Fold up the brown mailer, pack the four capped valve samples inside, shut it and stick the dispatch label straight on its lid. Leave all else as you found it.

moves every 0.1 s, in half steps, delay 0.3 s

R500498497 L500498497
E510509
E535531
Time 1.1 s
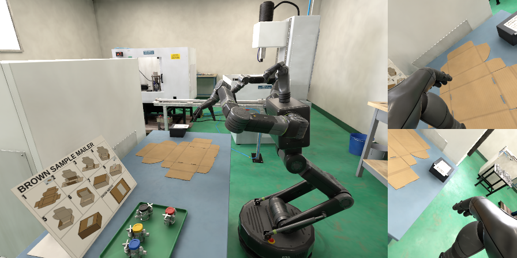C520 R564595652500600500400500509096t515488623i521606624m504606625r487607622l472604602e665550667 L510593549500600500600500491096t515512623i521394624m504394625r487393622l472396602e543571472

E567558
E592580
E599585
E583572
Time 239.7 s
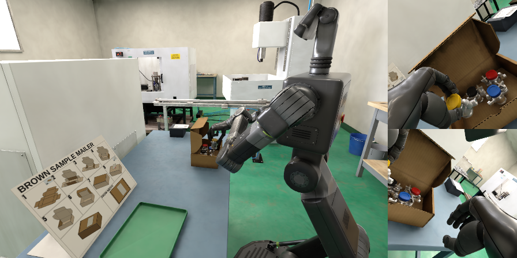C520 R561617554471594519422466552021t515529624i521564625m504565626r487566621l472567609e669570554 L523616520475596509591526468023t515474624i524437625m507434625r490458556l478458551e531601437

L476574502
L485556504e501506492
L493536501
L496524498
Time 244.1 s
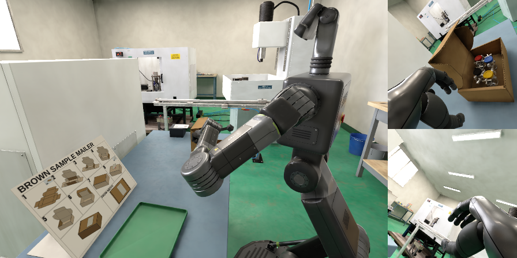C520 R606623610444540572475409532036t515522624i521572625m504573625r487573622l472574609e685569545 L503612487491596526530527409047t515484624i524422625m506422626r490460566l479461560e499579375

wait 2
R499496498
L499500496
R499496498
hold
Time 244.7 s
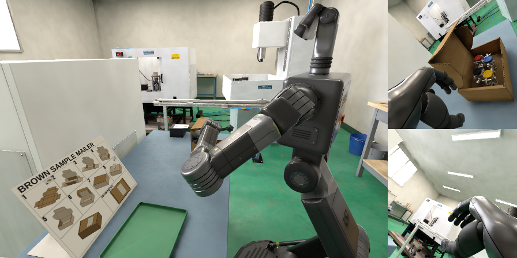C520 R606623610445541573476409533036t515522624i521572625m504573625r487573622l472574609e685569545 L503612487491596526529528408047t515484624i524422625m506422626r490460566l479461560e499579375

hold
hold
B500499502
B501494509
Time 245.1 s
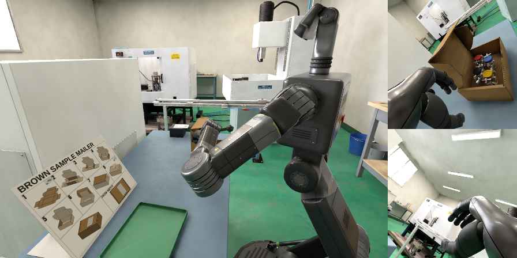C520 R606623610445541573475409533036t515522624i521572625m504573625r487573622l472574609e685568545 L503612487491596526529528409047t515484624i524422625m506422626r490460566l479461560e499579374

B502487520
B503479533
B505473543
B506467552
B507462560
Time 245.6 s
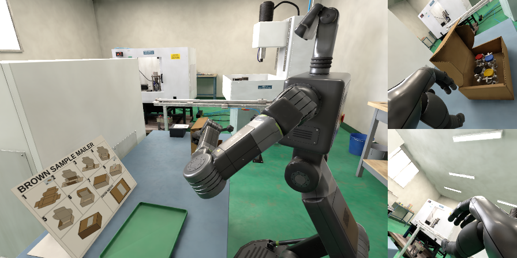C520 R600622612442541570474409531036t515522624i521572625m504573625r487573622l472574609e681568554 L503612485491596526533528410047t515484624i524422625m506422626r490460566l479461560e506579373

B509458567
B510455572
B510453575
L496500502 B510451578
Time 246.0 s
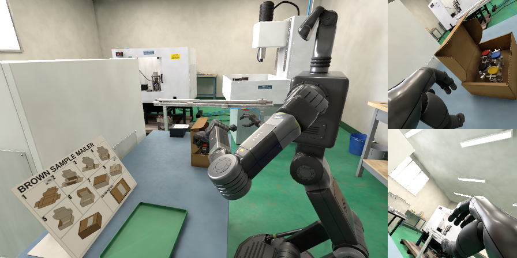C520 R579622624431541560469409527036t515522624i521572625m504573625r487573622l472574609e667568580 L505612482486596524548528417047t515484624i524422625m506422626r490460566l479461560e527579371

B510452577
B510452577
B510455572
B509458566
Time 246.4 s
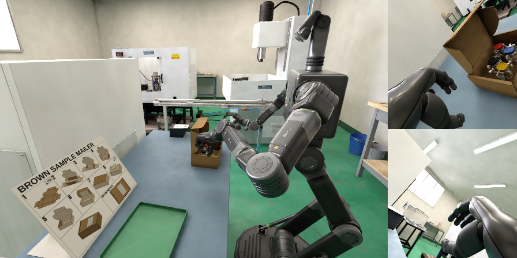C520 R547622632419541542464409519036t515522624i521572625m504573625r487573622l472574609e643568610 L507612477481596520566528430047t515484624i524422625m506422626r490460566l479461560e554579375

B507462560
B506468552
B505474542
B503479532
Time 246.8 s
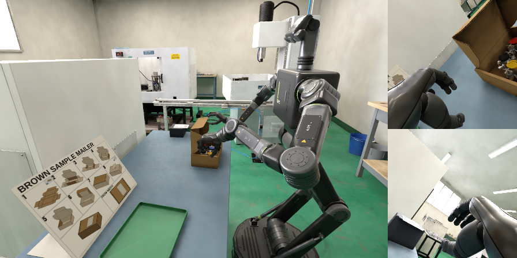C520 R515623633412541524461409511036t515522624i521572625m504573625r487573622l472574609e615568632 L509612474477596516579528445047t515484624i524422625m506422626r490460566l479461560e577579383

B502487521
B501494510
hold
hold
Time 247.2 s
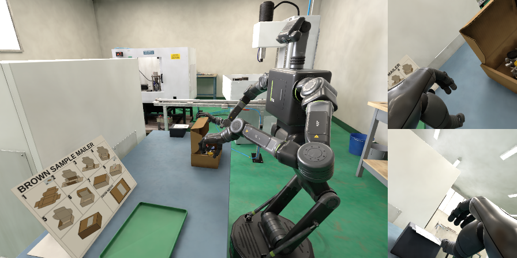C520 R498623631410541513459409506036t515522624i521572625m504573625r487573622l472574609e600568640 L511612472476596513585528455047t515484624i524422625m506422626r490460566l479461560e588579388

hold
hold
hold
hold
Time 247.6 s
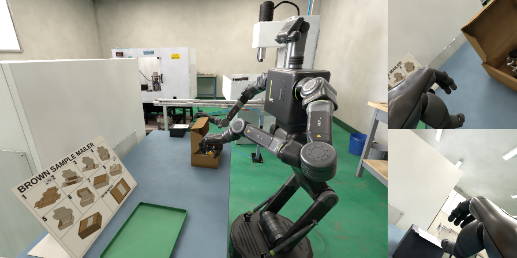C520 R497622630410541512459409506036t515522624i521572625m504573625r487573622l472574609e599568640 L512612471475596513585528456047t515484624i524422625m506422626r490460566l479461560e588579389

hold
hold
Rt500499501i500501501
Rt499493502i500508502m500504501r500497499
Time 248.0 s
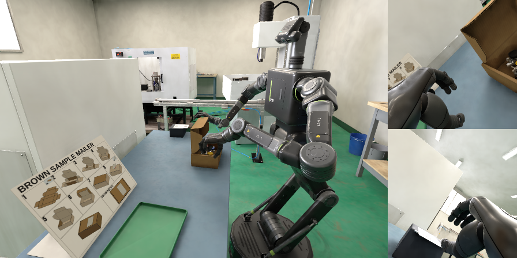C520 R497623631410541512459409506036t515522624i521572625m504573625r487573622l472574609e599568640 L512612471475596512585528456047t515484624i524422625m506422626r490460566l479461560e588579389

Rt499483502i501516502m501514502r501483490l502489497
Rt500473500i502526500m502525501r502469470l505474486
Rt501474497i502524497m502527499r502472452l507465464
Ri502516497m502519498r502486460l504477458
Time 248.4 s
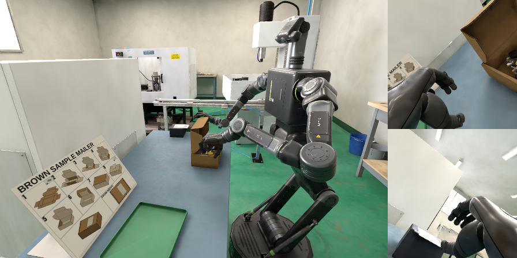C520 R497623631410541512459409506051t515514626i521581627m504578627r488567619l473572609e599568640 L512612471475596513585528456047t515484624i524422625m506422626r490460566l479461560e588579389

Ri501507498r501498477l501493469
Rl500501486
Rr500501497
Rl501500498
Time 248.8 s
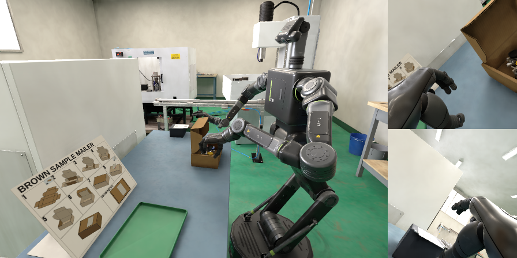C520 R497623631410541512459409506096t515489623i524605624m506605626r490539569l479538565e599568640 L512612471475596513585528456047t515484624i524422625m506422626r490460566l479461560e588579389

Rl500500498
hold
hold
hold
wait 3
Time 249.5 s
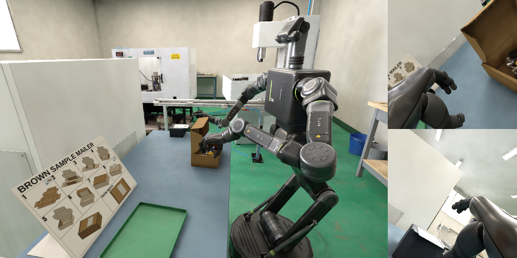C520 R497623631410541512459409506096t515488623i524606624m507606626r490540566l478539560e599568640 L512612471475596513585528456047t515484624i524422625m506422626r490460566l479461560e588579389

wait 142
Li500499501
Lt500507501i499492501m500495500r500500503l501500501
Lt500516501i498486501m499486501r499499525l501502514
Lt500523500i498478499m498479501r497474550l499490538
Lt501521498i498480498m498478500r496448550l494459546
Lm499485499r498437528l490438528
Lr500465507l494450505
Lm500497499r501484498l499476494
